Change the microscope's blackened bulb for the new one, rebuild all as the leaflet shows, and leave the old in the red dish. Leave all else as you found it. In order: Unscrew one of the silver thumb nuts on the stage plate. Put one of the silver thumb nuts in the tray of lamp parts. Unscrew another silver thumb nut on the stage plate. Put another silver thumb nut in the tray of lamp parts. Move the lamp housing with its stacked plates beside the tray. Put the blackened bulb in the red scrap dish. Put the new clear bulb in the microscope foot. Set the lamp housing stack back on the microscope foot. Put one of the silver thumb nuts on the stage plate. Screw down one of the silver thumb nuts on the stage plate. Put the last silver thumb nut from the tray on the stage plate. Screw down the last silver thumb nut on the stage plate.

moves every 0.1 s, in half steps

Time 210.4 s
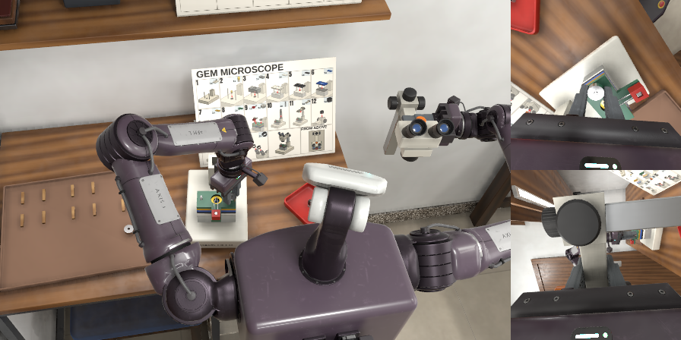C553 R604767481400500498500600500029e664753399 L500821460501600500428501430025e451713416

L499498493504616499500e498510504
L499498493504616499500e501506504
L499498493502618499500e501506504
L498498494502618499500
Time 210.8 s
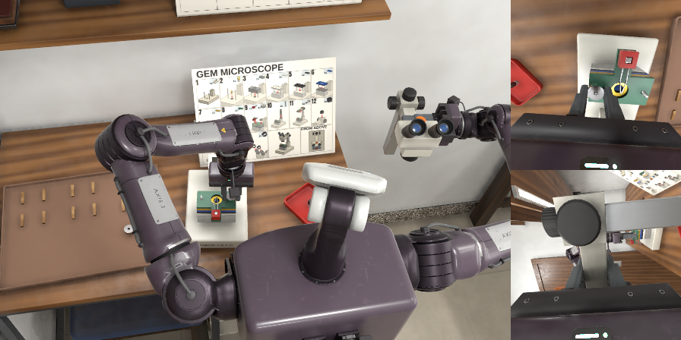C553 R603766481400500498500600500029e664753399 L501821460501600501400501500025e450713416

L498498494502618499500e505504503
L498498494503618500500e504508505
L499498496503618500500e504506505
L499498496503620500500e507504505
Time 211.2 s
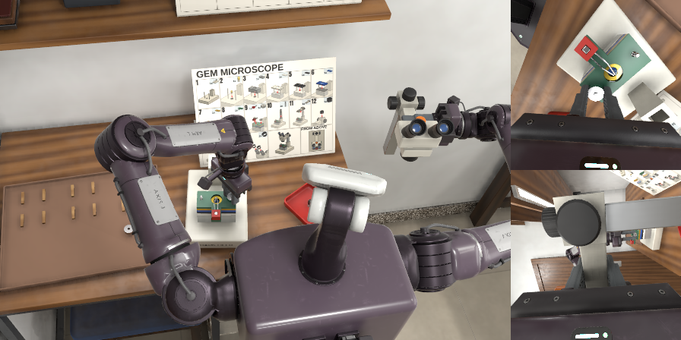C553 R603766481400500498500600500029e664753399 L500821460501600501437500578023e450713416

L499498496502620499500e509500505
L499498496501618502500e507504505
L499498496503620500500
L501498494503620500500e505502503
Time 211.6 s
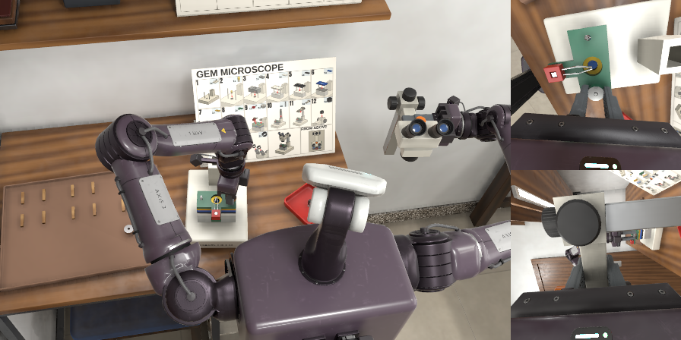C553 R603767481400500498500600500029e664753399 L500821460501600500531499595023e451712416

L499498493503622500500
L498498494503614500500
L496498495500570500500
L498498497500526500500
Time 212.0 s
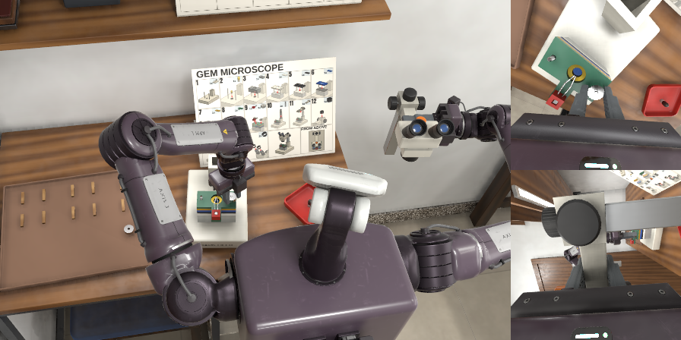C553 R604766481400500498500600500029e664753399 L501821460501600500581499558024e453710415

hold
hold
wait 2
L498498497502494499515
L498498497502482499509
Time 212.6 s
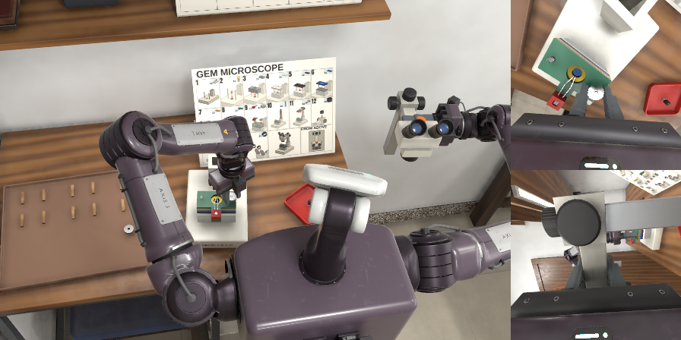C553 R604766481400500498500600500029e664753399 L501821460501600500583499556024e453710415

L498498497500444500500
L496498495499402498500
L498498494499384498500
L496498495499382498500
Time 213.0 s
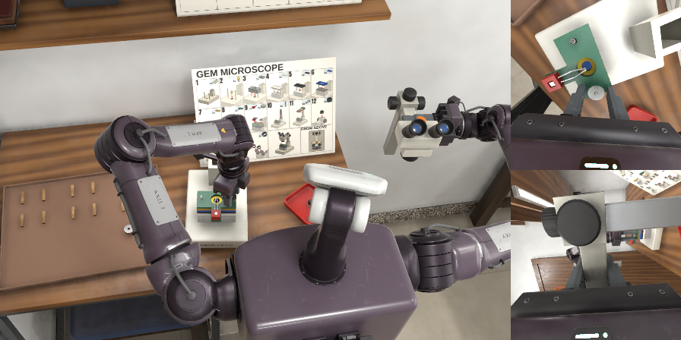C553 R604767481400500498500600500029e664753399 L501821460501600500534499594033e449715416

L498498497499384498500
L498498497499384498500
L498498494499382498500e495526507
L498498494500382500500
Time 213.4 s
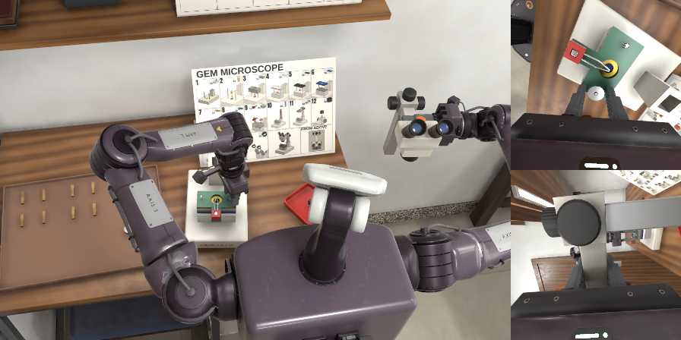C553 R603767481400500498500600500029e664753399 L501821460502600501448501585033e445721416

L498498494497384500500
L498498497499392498500
L498500497500432500500
hold
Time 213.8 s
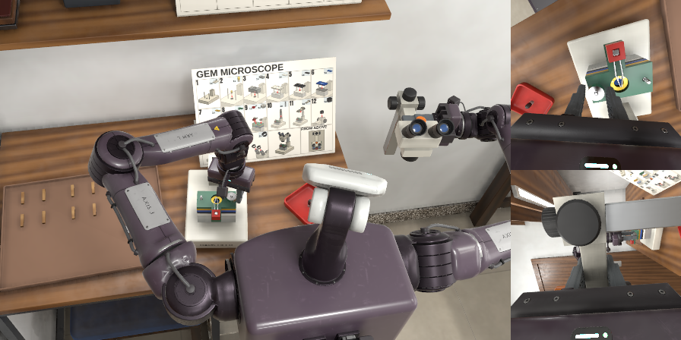C553 R603766481400500498500600500029e664753399 L501821460502600501404501528033e444726417

hold
hold
L496498495500504500467
L496498495500516500500
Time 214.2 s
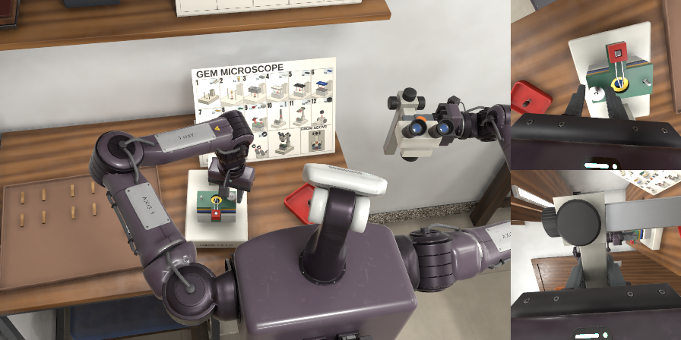C553 R604766481400500498500600500029e664753399 L501821460501600500404501528033e444726417

L498498497502554499500e512484503
L499498496503596500500
L499496496503614500500
L499498496502618499500
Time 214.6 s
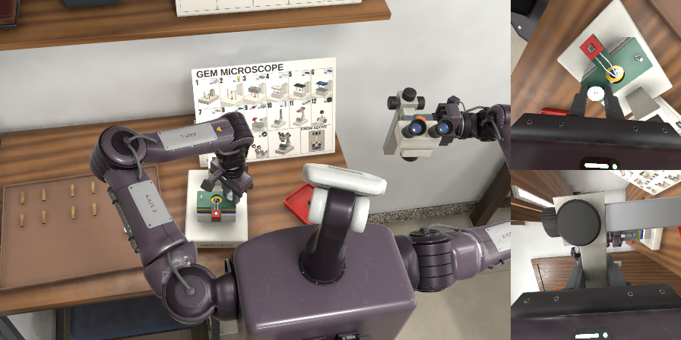C553 R603766481400500498500600500029e664753399 L501821460501600501438500578025e446722417

L499498496503618500500
L498498494503618500500e525470503
L498498494501620502500
L496498495501618502500
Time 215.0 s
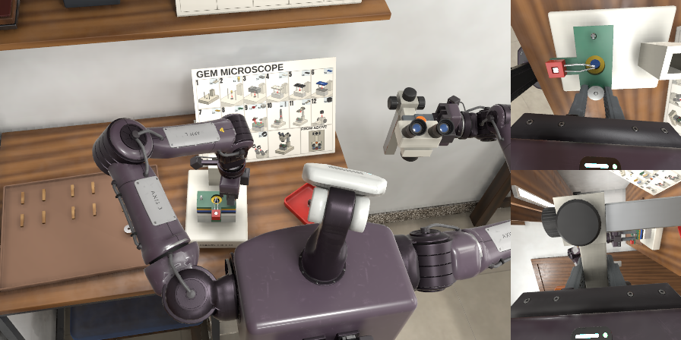C553 R603766481400500498500600500029e664753399 L501821460501600501522499597024e449715416

L496498495503618500500
L496498495502612499500
L496498495502570499500
hold
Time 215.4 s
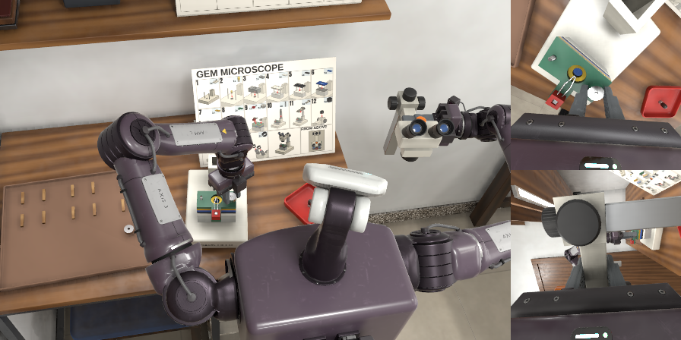C553 R604767481400500498500600500029e664753399 L501821460502600500582498557024e452711415

hold
L498498497500500500500
hold
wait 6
L498498497503498500515
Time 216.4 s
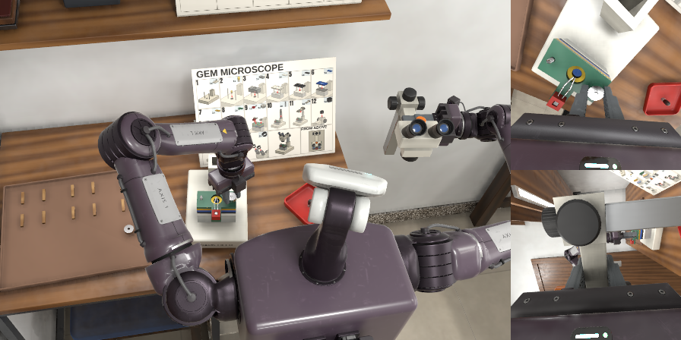C553 R603766481400500498500600500029e664753400 L501821460502600500583499556024e452711415

L498498497503498500511
hold
hold
L498498497500500500500
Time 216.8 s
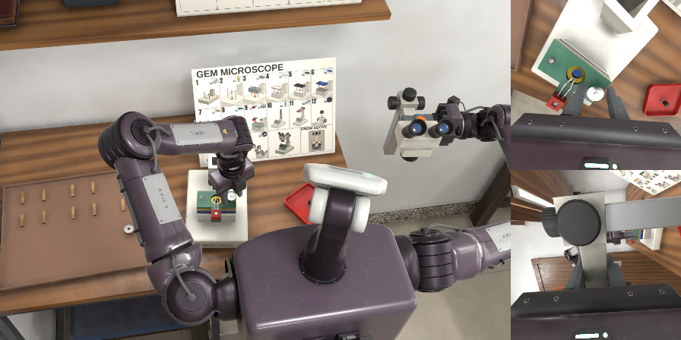C553 R603766481400500498500600500029e664753400 L501821460501600501583498556035e452711415

hold
L492488493500494500500
L487468493500484500500
L473464491499466498500
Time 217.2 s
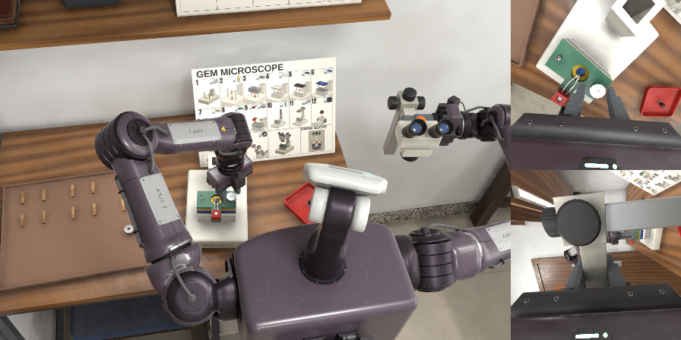C553 R604767481400500498500600500029e664753399 L500818460501600500579499561035e451709414

L454478490499442498500
L443494489500426500500
L440500489500422500500
L443500489499422498500e454534483
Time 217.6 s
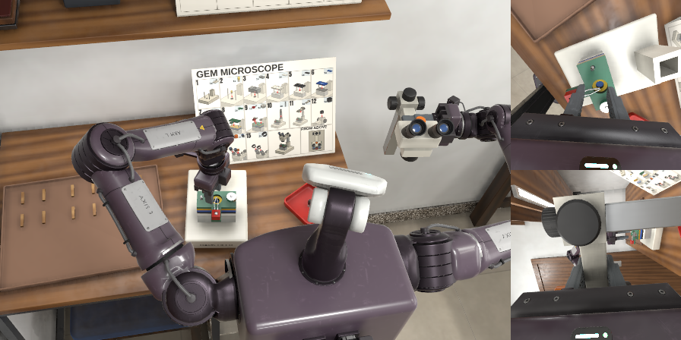C553 R603766481400500498500600500029e664753399 L487816459501600501532499595035e441711409

L443500489499424498500e455534482
L440500489498424501500
L443500489498424501500
L444502488500422500500
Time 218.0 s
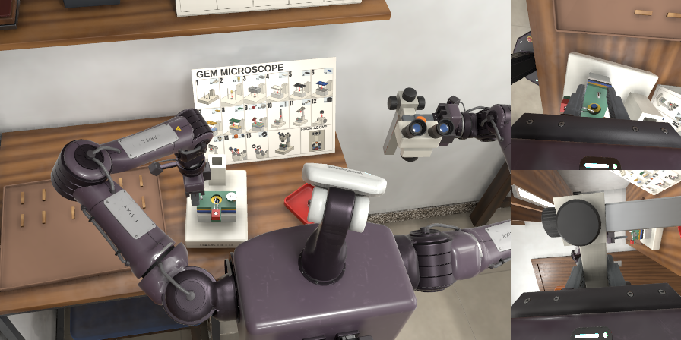C553 R603766481400500498500600500029e664753399 L475816457501600500474500597035e431717403

L444506488500422500500
L444508491500424500500
L446510489500424500500
L447514488500424500500
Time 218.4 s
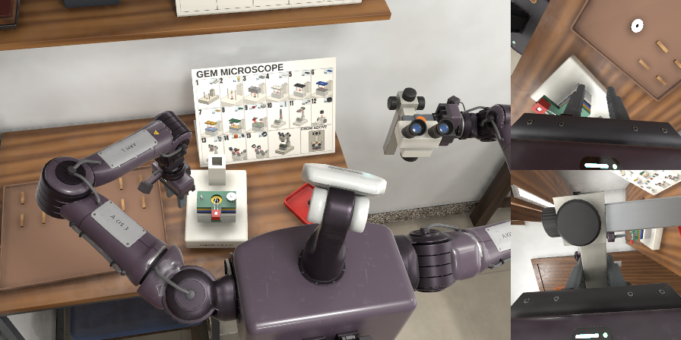C553 R603766481400500498500600500029e664753399 L465818456501600501430500571035e424722397

L449518490500424500500e487514487
L450520491500424500500e489516489
L450522491500424500500e487524490
L451526490500422500500e487524490
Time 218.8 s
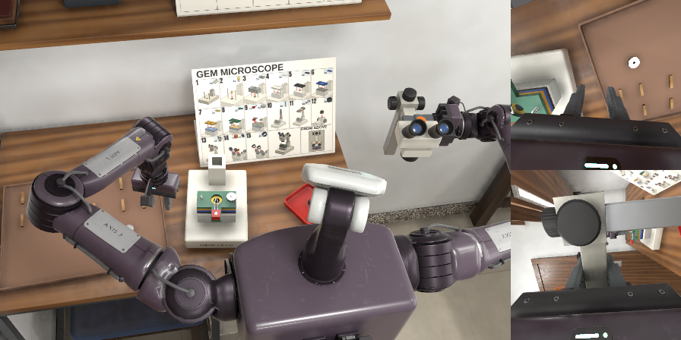C553 R603766481400500498500600500029e664753399 L453824454501600500401501513035e420726392

L451528490500422500500
L453530489500424500500
L453532489500424500500
L454532490500424500500
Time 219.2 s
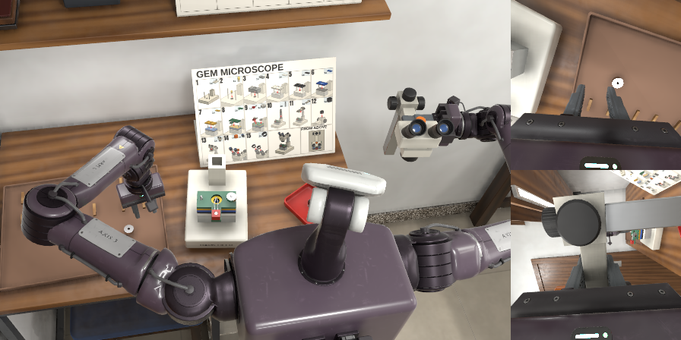C553 R603766481400500498500600500029e664753399 L444830453501600500408501462035e417732389

L454532490500422500500
L455530492500426500500
L457528491500430500500e499514498
L463524491500442500500
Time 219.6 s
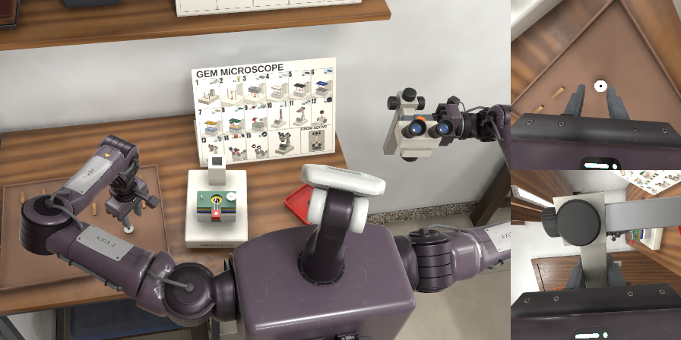C553 R603767481400500498500600500029e664753399 L433838452500600500448500415035e415737386

L472518494500456500500
L482510494500472500500
hold
hold
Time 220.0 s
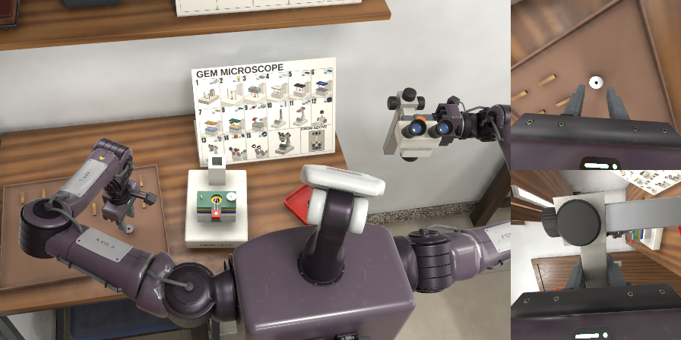C553 R603766481400500498500600500029e664753399 L430840451500600500463500407035e414738385

hold
hold
L498518497
L496534495
L497538492
